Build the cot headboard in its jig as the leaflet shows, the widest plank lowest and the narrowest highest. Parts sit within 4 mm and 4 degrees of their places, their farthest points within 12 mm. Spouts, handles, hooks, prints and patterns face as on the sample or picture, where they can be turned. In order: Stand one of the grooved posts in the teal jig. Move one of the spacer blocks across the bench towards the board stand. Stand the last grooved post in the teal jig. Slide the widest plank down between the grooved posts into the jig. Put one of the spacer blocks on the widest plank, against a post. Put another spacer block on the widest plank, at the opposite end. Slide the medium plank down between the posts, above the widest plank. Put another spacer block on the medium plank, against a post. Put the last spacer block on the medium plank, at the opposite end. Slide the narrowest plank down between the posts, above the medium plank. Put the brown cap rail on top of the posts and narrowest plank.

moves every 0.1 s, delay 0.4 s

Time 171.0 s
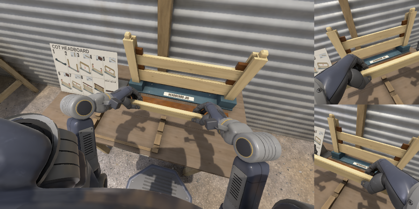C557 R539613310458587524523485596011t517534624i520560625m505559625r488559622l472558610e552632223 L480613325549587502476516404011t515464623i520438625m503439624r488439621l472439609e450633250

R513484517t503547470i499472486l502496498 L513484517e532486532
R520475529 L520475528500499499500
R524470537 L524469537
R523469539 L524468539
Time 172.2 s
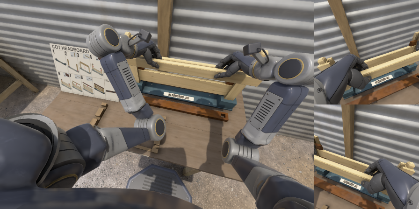C557 R560583346457587523523485596011t517534624i521560625m505559625r488559622l473559609e572612277 L501582361549587502476516404011t515464623i520438625m503439624r488439621l472439609e493604297

R505472536 L506472536
R504485532 L505485532
R503499521 L504499522t504456472
R502510508 L502510509
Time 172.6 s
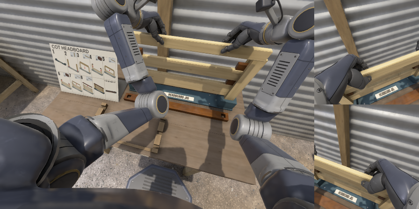C557 R564567364457587523523485596011t517534624i521560625m505559625r488559622l473559609e575594291 L505567378549587502476515404011t515464623i520438625m503439624r488439621l472439609e494586310

R500511501 L501511501
L500504498
hold
hold
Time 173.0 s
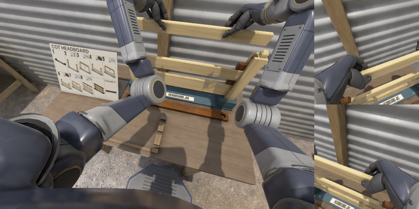C557 R565565374457587524523485596011t517534624i521560625m505559625r488559622l473559609e575589293 L506565388549587502476516404011t515465623i520438625m503439624r488439621l472439609e492581313

hold
hold
hold
R498499498t502546471i498473487m499486494r500491496l501496499 L499499498
Lt504457473
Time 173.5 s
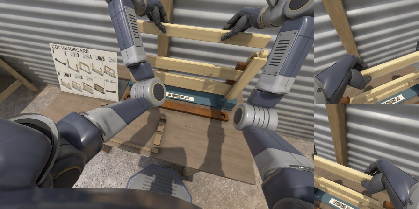C557 R565566374458587524523485596011t517534624i521560625m505559625r488559622l473559609e575590293 L507566388549587502476516404011t515465623i520438625m503439624r488439621l472439609e492583313

L499499498
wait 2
R500501497502502499500 L500502497502499499500
R501503496503502498500 L500506495503499498500
R501508496502501497500 L501512496502499498500
R501513497 L501518498500499498500
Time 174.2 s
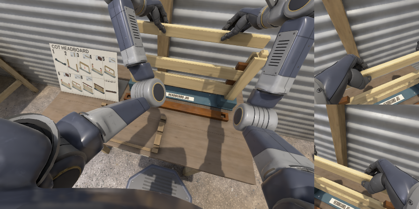C557 R565566374458587524523485596011t516534624i521560625m503559625r487559622l472559609e575590293 L506566388549587502476516404011t515465623i520438625m503439624r488439621l472439609e492583313

R501514499500501499500 L500517499
R499512500 L498513499
R497509499 L496508499
R496508499 L495505499
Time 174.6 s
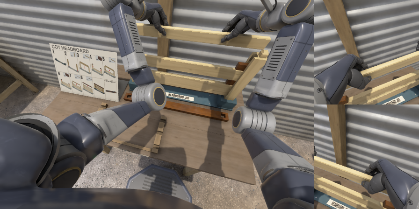C557 R566569373460588527523481596011t515534624i521560625m503559625r487559622l472559609e575595291 L507570387551586505477519405011t515465623i520438625m503439624r488439621l472439609e492589310

R497507499501502501500 L496503499501500502500
R499506499501502502500 L499502499
R500503499500501502500 L500500499500499501500
Ri499473486m501487494r502490495l501496499
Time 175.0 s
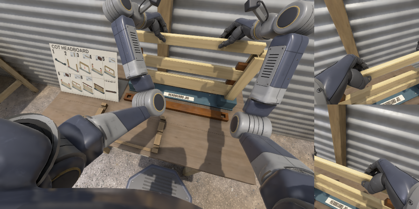C557 R565575373461588527523481596011t515534624i521560625m503559625r487559622l472559609e574598289 L506576387552585504477519405011t515465623i520438625m503439624r488439621l472439609e492592308

hold
hold
hold
hold
